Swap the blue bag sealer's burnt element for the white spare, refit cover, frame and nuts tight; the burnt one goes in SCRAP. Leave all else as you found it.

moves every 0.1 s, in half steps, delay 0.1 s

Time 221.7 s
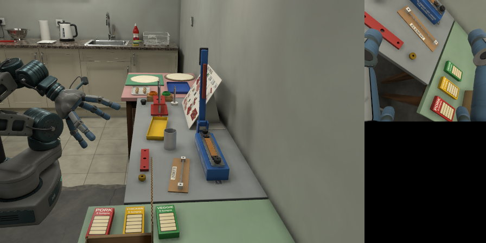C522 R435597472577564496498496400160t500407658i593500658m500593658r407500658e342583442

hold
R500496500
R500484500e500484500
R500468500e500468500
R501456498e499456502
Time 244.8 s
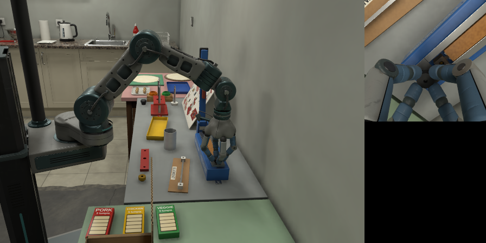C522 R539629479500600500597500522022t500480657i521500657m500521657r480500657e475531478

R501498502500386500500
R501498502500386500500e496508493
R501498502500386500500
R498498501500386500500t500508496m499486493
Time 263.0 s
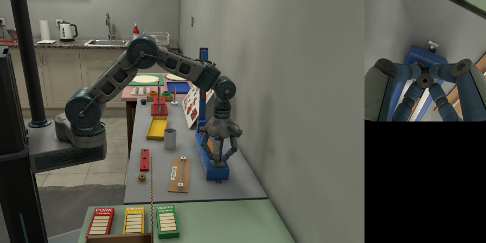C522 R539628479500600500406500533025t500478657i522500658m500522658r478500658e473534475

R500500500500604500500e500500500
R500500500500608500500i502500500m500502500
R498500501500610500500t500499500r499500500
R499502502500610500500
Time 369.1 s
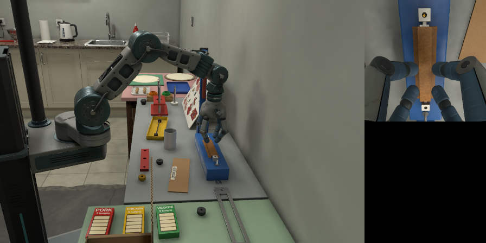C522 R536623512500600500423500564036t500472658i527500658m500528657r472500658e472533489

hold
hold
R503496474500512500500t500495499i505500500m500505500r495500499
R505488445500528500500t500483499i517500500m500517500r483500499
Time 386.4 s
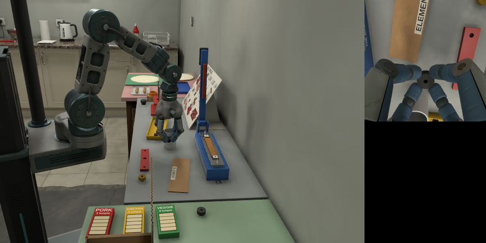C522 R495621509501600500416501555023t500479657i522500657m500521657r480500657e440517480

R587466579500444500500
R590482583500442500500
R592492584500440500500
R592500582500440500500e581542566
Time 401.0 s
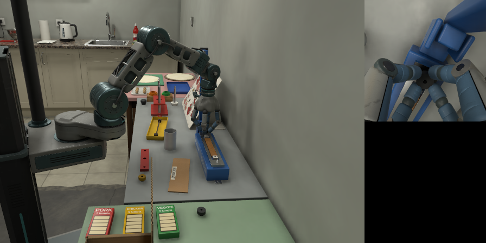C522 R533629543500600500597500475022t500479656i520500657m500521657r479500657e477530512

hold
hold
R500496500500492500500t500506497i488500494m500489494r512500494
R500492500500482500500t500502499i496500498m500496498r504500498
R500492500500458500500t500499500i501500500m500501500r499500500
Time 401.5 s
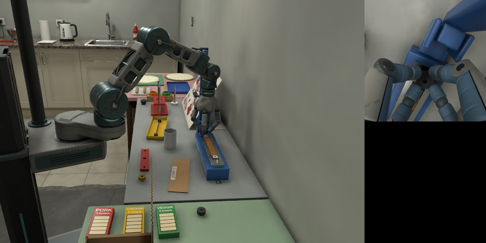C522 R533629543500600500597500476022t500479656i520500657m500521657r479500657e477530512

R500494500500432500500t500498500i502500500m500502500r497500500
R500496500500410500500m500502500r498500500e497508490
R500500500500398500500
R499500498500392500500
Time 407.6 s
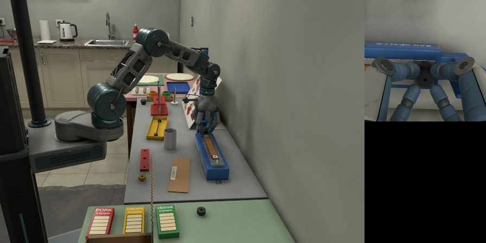C522 R533628543500600500552500586030t500475657i525500657m500525657r475500657e477532510

R498500501498392501500e498510494
R500500500500392500500
R499500498500392500500
R500500500500392500500
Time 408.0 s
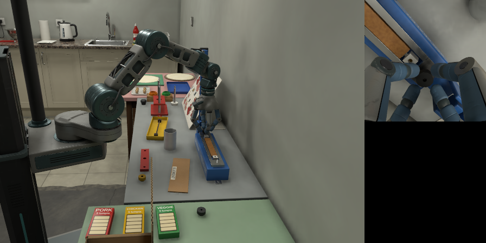C522 R533628543500600500474500597031t500475657i525500657m500525657r475500657e477533509

R501500502500392500500
R500498500500392500500
R500500500500392500500
R500500500500392500500
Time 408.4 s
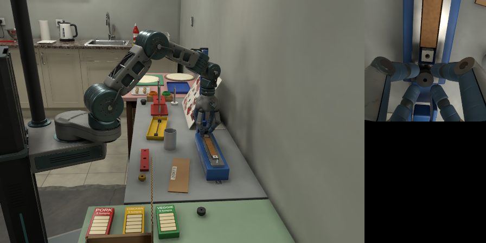C522 R533628543500600500412500548031t500475657i525500657m500525657r475500657e477534509

R500500500500398500500e496506495
R500502500500426500500
R500506500500458500500
R500506500500482500500
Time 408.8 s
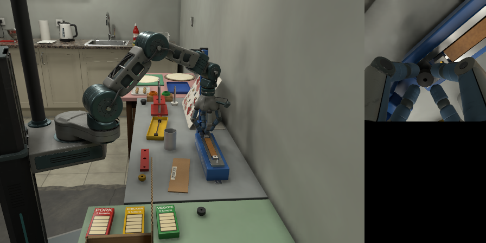C522 R533628543500600500402500480031t500475657i525500657m500525657r475500657e476535508

hold
hold
R500500500499508498500t500504500i496500500m500496500r505500500
R500500500499518498500
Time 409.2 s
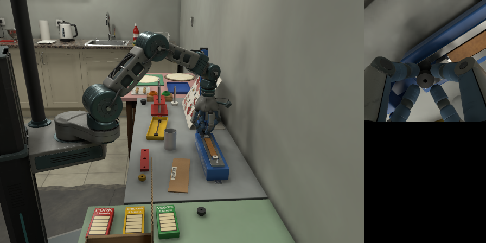C522 R533629543500600500404500472031t500475657i525500657m500525657r475500657e477535508

R500500500500542500500i495500500
R500500500500568500500t500499500i500500501m500496500
R500500500500592500500t500502499i495500498m500496498r505500498
R500500500500606500500t500507497i488500494m500489495r513500494
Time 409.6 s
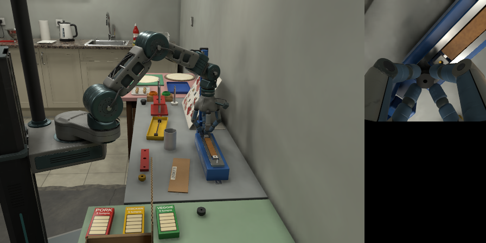C522 R533629543501600500400501502025t500477657i522500658m500522657r478500658e476535509

R500500500502610499500t500512494i481500490m500483491r519500490e501502498
R500500500502610499500t500512495i481500490m500482491r520500490
R500498500500612500500t500511495m500483491r519500490
R500498500500612500500
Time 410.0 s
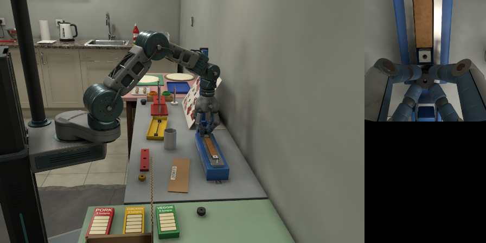C522 R533629543501600500432500573022t500479656i520500657m500520657r480500657e477534509

R500498500500612500500
R500498500500612500500
R500498500500612500500
R499498498500612500500e498498499
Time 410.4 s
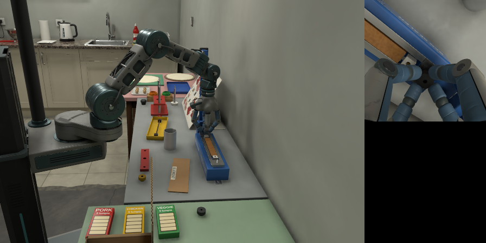C522 R533629543500600500508500600022t500479656i520500657m500520656r480500657e477533510

R500498500502612499500
R500498500502612499500
R500498500500612500500
R500498500500610500500
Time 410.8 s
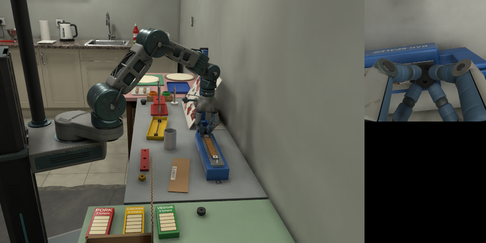C522 R533629543501600500579500561022t500479656i520500657m500520656r480500657e477532510

R498498501500610500500
R498498501502604499500
R500498500500566500500
R498498501500524500500e499504496
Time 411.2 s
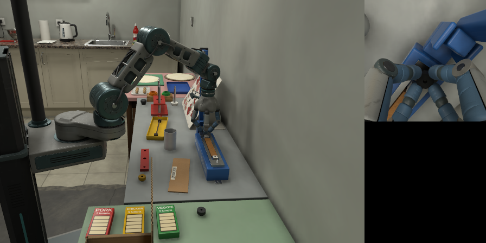C522 R533629543500600500599500485022t500479656i520500657m500520656r480500657e477531512

hold
hold
R500494500500494500500t500508497i486500493m500487494r514500493
R500490500500482500500t500503499i495500498m500496498r505500498
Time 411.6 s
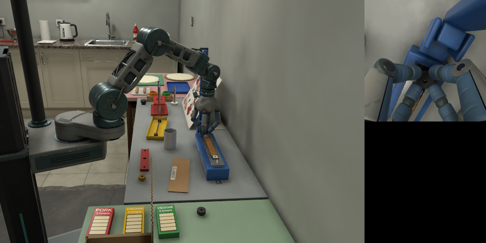C522 R533629543500600500597500474022t500479656i520500657m500520656r480500657e477531511

R500490500500456500500t500499500i501500500m500501500r499500500
R500492500500430500500t500498500i502500500m500502500r498500500
R500494500500410500500
R500500500500400500500
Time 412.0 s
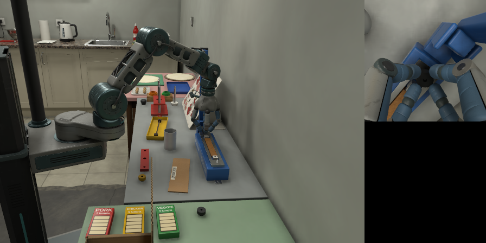C522 R533628543500600500600500505025t500478657i522500657m500522657r478500657e477531511

R500502500500394500500i501500500m500501500
R499500498500392500500i502500500m500501500r498500500
R500500500498392501500t500499500m500502500
R500500500498392501500i502500500r498500500e498510494
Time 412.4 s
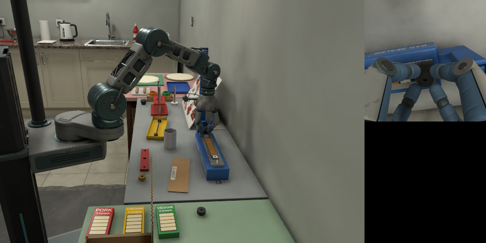C522 R533628543500600500568499573027t500477657i523500657m500523657r477500657e477532510

R498500501500392500500t500498500m500502500
R499500498500392500500r499500500
R500500500500392500500
R501500502500392500500
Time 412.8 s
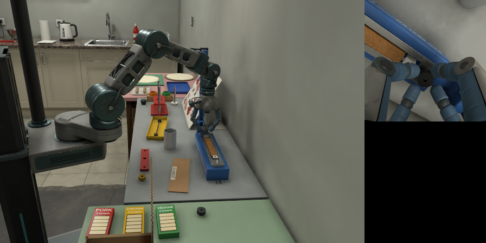C522 R533628543500600500494500600031t500475657i525500657m500525657r475500657e476533509

R500500500500392500500t500500501m500501501
R500500500500392500500
R500500500500392500500
R500500500499392498500e496508495
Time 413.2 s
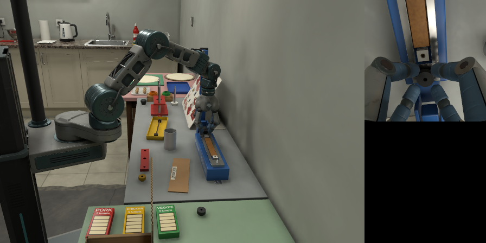C522 R533628543500600500424500565032t500475657i525500657m500526658r475500657e477534509

R500500500499392498500
R498500499498398501500
R500504500500426500500
R500506500500458500500
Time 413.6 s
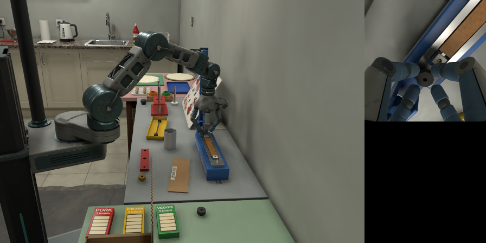C522 R533628543500600500400500492032t500475658i525500657m500526658r475500657e476535508

R499504498500482500500
R500502500500494500500
hold
hold
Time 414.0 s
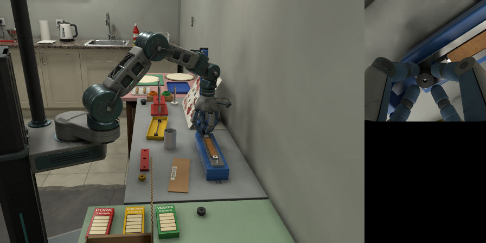C522 R533629543500600500404500472032t500475658i525500657m500526658r475500657e476535508

R500500500500508500500t500506500i496500500m500494500r505500500
R500500500500518500500
R500498500500542500500t500506499i496500500m500494499
R500500500500570500500t500500499i498500500m500499499r499500500
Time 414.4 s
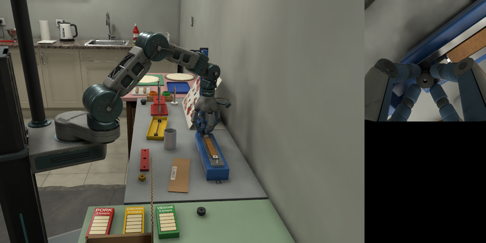C522 R533629543500600500402500478026t500478658i523500657m500523658r477500658e476535508

R500500500500592500500t500506497i493500497m500491496r508500496
R500500500500604500500t500511495i486500493m500484492r515500492e500500500
R500500500500610500500t500515493i481500490m500479489r521500489
R500498500500612500500m500480490r519500491
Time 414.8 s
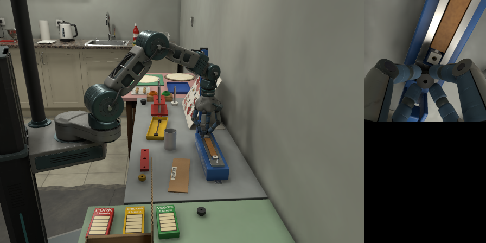C522 R533629543500600500408500540023t500479657i521500657m500521657r479500657e477535509

R500498500500612500500
R500498500500612500500
R500498500500612500500
R500498500500612500500e497500497
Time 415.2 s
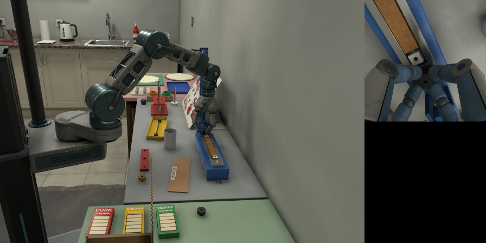C522 R533629543500600500468500595022t500480657i521500657m500521657r480500657e477533510

R500498500500612500500
R500498500500612500500
R500498500500612500500
R500498500502610499500
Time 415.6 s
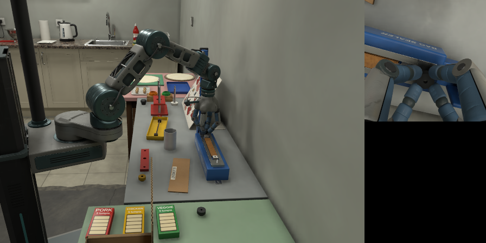C522 R533629543500600500548500588022t500480657i521500657m500521657r480500657e477533510

R500498500500610500500
R500498500500612500500
R500498500500612500500
R500498500500604500500e500498500
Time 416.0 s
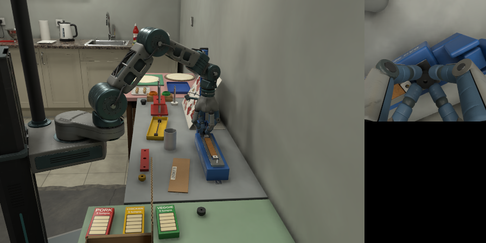C522 R533629543500600500597500524022t500480657i521500657m500521657r480500657e477531511

R500498500500566500500
hold
R500498500500504500500
hold
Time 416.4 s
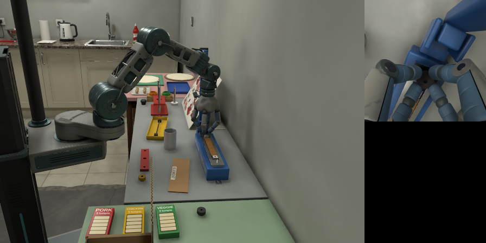C522 R533629543500600500597500474022t500480657i521500657m500521657r480500657e477531511

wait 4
R500496500
hold
hold
R500492500500494500500t500506498i491500496m500490496r510500496
R500488500500482500500t500501500i501500500m500501500r501500500
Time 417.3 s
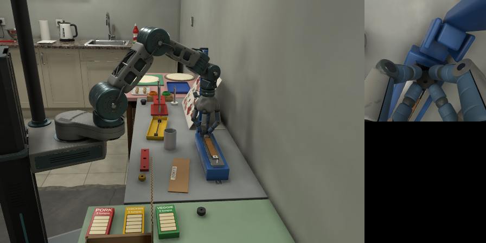C522 R533629543500600500597500474022t500480657i521500657m500521657r480500657e477531511

R500490500500458500500t500498500i502500500m500502500r498500500
R500492500501432498500t500497499i503500499m500503499r497500499
R500496500500410500500
R499500498498398501500t500498500i501500500m500502500r498500500
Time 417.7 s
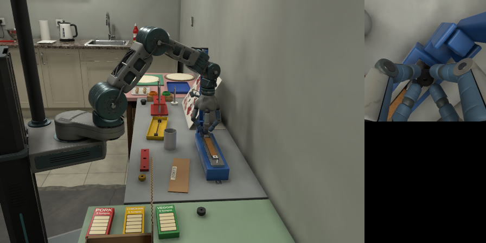C522 R533628543501600500600499504026t500478657i523500657m500523657r477500657e477531511

R500502500500392500500t500498500i501500500
R500500500500392500500i501500501e500510494
R500500500500392500500r499500500
R499502498498392501500i501500501m500501500
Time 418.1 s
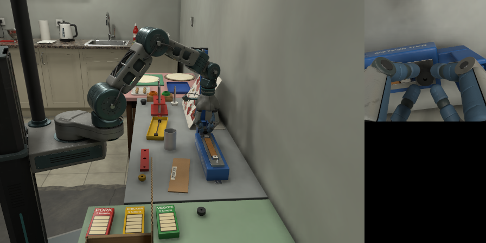C522 R533628543501600500568499573031t500475657i524500656m500525657r476500657e477532510

R500500500498392501500
R500500500500392500500
R500500500500392500500
R500500500500392500500
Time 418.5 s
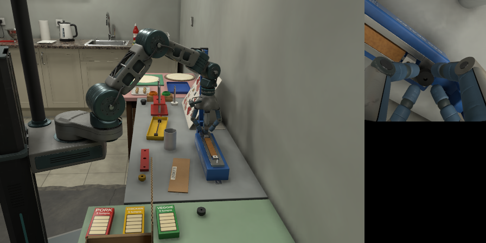C522 R533628543500600500494500600032t500475657i526500657m500526657r475500657e477533509

R501500502500392500500e498508494
R500500500500392500500
R499500498498392501500
R498500501500392500500
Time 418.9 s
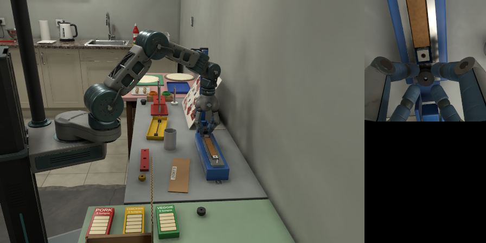C522 R533628543500600500424500565032t500475657i526500657m500526657r475500657e477534508

R498500501500392500500
R499500498500398500500
R500502500500426500500
R501506502500458500500
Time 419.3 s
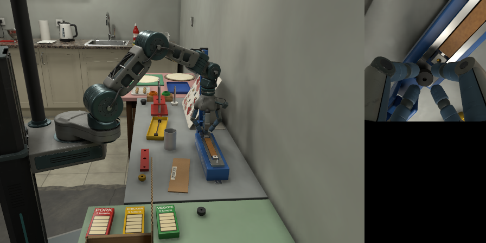C522 R533628543500600500400500492032t500475657i526500657m500526657r475500657e476534508

R500504500499482498500
R500502500
R500500500500500500500e499506496
hold
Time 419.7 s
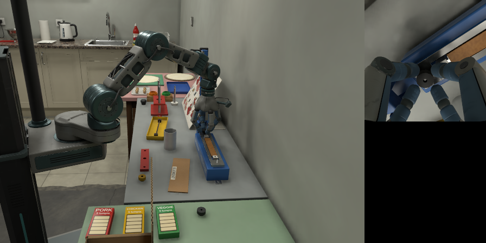C522 R533629543501600500404501472032t500475657i526500657m500526657r475500657e476535508

hold
R501500502500506500500t500504500i495500500m500495500r504500500
R501500502500518500500
R500500500500542500500t500504500i495500500
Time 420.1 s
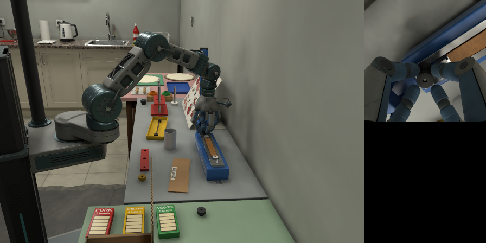C522 R533629543500600500403500474030t500475657i525500657m500525657r475500657e476535508

R500500500500568500500t500504500i495500500m500500501r504500500
R500500500500592500500t500499500i498500499m500499499r501500500
R500500500500606500500t500504498i491500496m500491496r508500497
R498502501500610500500t500509496i484500492m500483492r515500493
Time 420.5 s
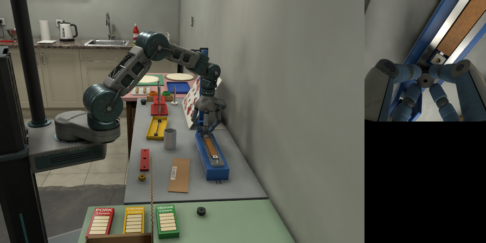C522 R533629543500600500402500521025t500479657i521500658m500523658r478500658e477535509

R500500500500610500500t500512494i480500489m500480490r519500490e499502498
R500500500500612500500
R500500500500612500500
R500500500500612500500
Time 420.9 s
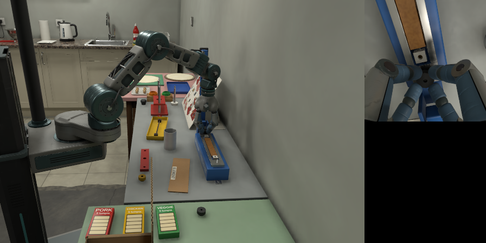C522 R533629543500600500449500586021t500480656i520500657m500520657r480500657e477534509

R500500500500612500500
R500500500500612500500
R500500500500612500500
R500500500500612500500
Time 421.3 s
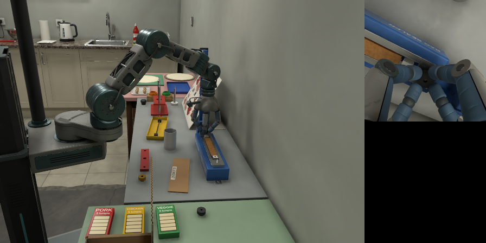C522 R533629543500600500529500596021t500480656i520500657m500520657r480500657e477533510

R500500500500612500500e500500500
R500500500500610500500
R500500500502610499500
R500500500500612500500
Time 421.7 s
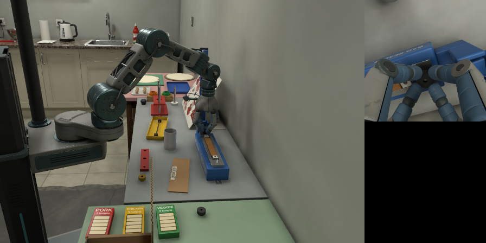C522 R533629543500600500590500543021t500480656i520500657m500520657r480500657e477532511

R500500500500604500500
R500500500500566500500
hold
R500500500500504500500t500508496i484500492m500484492r515500492
